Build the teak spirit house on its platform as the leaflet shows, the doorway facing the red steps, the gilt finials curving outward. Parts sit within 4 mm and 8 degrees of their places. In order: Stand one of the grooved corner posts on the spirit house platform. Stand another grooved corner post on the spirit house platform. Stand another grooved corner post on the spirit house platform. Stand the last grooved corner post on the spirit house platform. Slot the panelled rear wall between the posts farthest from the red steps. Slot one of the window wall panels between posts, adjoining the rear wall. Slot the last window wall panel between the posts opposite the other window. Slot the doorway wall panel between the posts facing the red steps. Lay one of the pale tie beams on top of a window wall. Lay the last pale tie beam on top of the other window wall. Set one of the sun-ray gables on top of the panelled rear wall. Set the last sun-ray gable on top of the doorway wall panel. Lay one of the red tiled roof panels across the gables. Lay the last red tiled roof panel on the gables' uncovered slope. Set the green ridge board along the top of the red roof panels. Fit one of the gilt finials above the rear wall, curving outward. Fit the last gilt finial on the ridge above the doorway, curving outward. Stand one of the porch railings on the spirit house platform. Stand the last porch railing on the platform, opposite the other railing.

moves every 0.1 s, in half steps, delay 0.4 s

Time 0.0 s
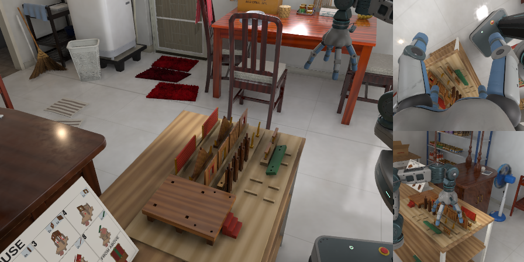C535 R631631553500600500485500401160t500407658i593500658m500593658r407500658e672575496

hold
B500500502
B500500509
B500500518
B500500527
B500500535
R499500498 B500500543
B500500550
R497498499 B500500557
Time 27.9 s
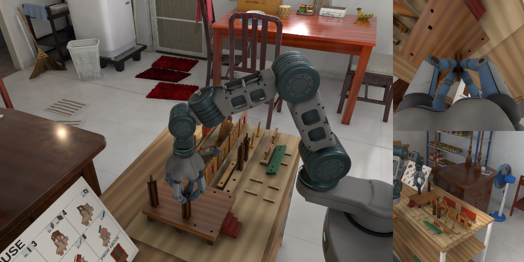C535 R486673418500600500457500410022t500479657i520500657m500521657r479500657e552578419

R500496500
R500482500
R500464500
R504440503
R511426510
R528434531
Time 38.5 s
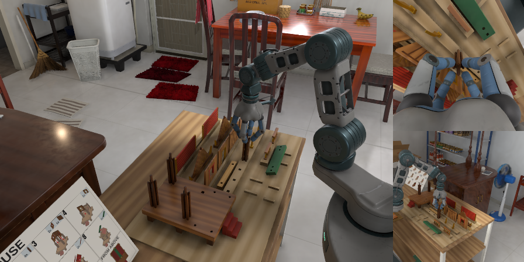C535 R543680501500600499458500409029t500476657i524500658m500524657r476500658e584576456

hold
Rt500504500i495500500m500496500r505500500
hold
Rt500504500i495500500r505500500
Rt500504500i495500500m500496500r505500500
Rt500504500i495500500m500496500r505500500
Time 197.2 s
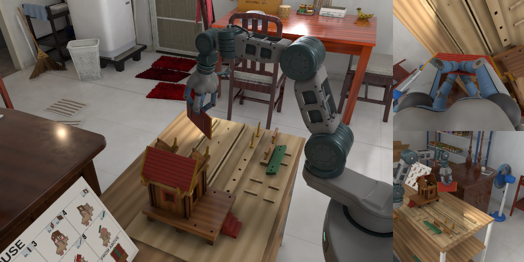C535 R495643493485598511477507403006t500488657i512500657m500513656r487500657e565578446

R482518409503462496500e502496471
R489534439501474497500i480499488m500481489r521499487
R495538469499486498500i480499487r521499487
R499530489i480499488r521499488
R501514497i480499488r521499488
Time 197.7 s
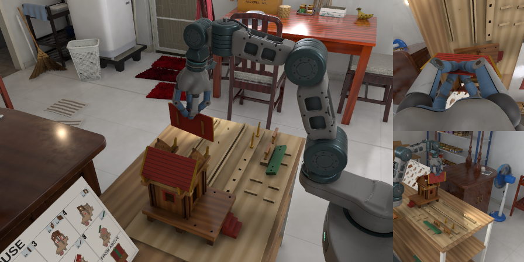C535 R489631465487599507520509403006t500488657i512500657m500513656r487500657e563576434

R501502502500500500500i480499488r521499488
Ri480499488r521499487
Ri480498488r521498487
Ri480498488r521498488
Ri480498488r521498488
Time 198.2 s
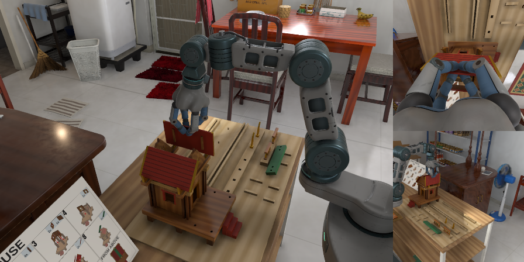C535 R487639456488599506533509406006t500488657i512500657m500513656r487500657e564576432

R499500498i480498488r521498488
R496506495i480498487r521498487
R492512493500498500500i480498487m499481489r521498487
R495518494i480498487m499481489r521498487
R499518498i480498488m499481489r521498488
R503512501i480498488m499481489r521498488
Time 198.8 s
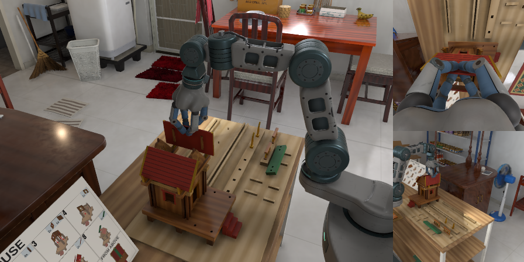C535 R487639456488599506533510406006t500488657i512500657m500513656r487500657e564576432

Ri480498488m499481489r521498488
R500502500i480498488m499481489r521498487
Ri480498488m499481489r521498487
Rt500510495i484498491m499485492r516498491
Rt500503498i495499497m500495497r506499497
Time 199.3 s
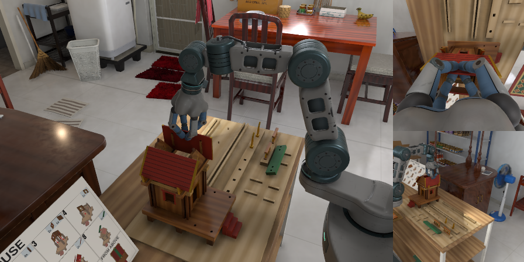C535 R486642455488599506534510406006t500488657i512500656m500513656r487500657e564576432

Rt500499500i501500500m500501500r499500500
Rt500497500i503500500m500503500r497500500
Rt500495500i505500500m500505500r495500500
Rt500488500i511500500m500511500r490500500
Rt500487500i512500500m500512500r489500500
Rt500493500i508500500m500506500r493500500
Rt500499501i503500501m500501501r498500500
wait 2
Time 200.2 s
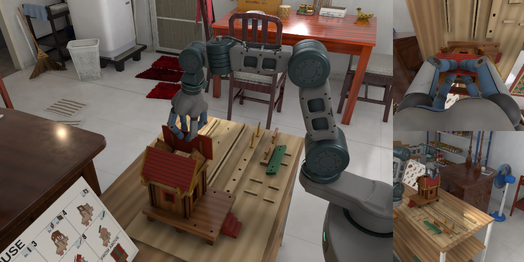C535 R486643455488599506534510406019t500481657i518500657m500519657r481500657e564576432

R499500498499500498500i499500500
R498502496497500495500
R497504495497500495500
R495504494497500495500
R496504491497500493500
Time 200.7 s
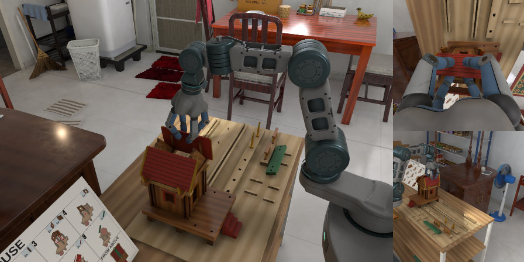C535 R486643455488599506534509406031t500475658i526500658m500525658r474500657e564576432

R495506489497500493500
R494508487497500493500
R493506486497500495500
R492510484497500495500
R492512482497500495500
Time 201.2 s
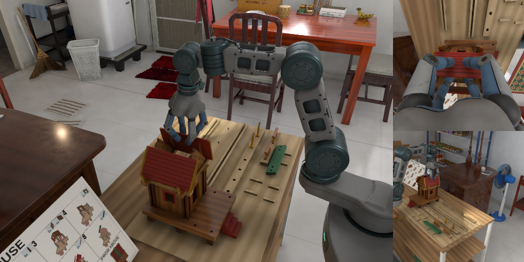C535 R485644453494600503534505406031t500475658i525500658m500525658r475500657e560577432

R492514484497500495500
R492512484
R493506486
R493496486
R494478487
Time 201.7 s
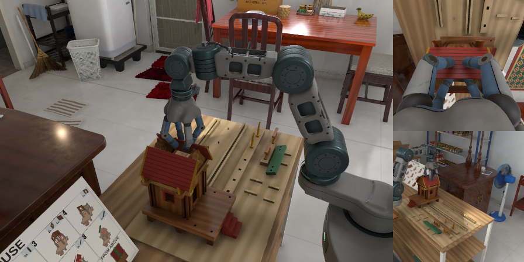C535 R484646449499600500534501406031t500475658i525500658m500525658r475500657e555579432

R498462490
R504448498500504500500
R514444507500508500500
R542456520499518498500
R565472531499528498500e557484528
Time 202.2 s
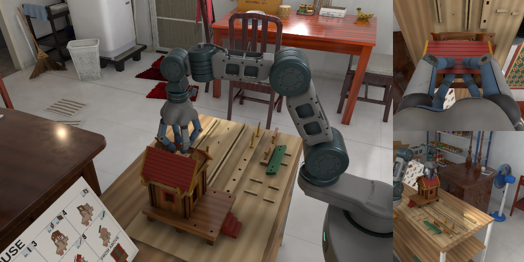C535 R482645445500600500534500406031t500475658i525500658m500525658r475500657e552580430

R570494536499528498500e570488551
R564512534499524498500e565490545
R557522528499522498500e557488528
R562528528499524498500
R580540540498532496500
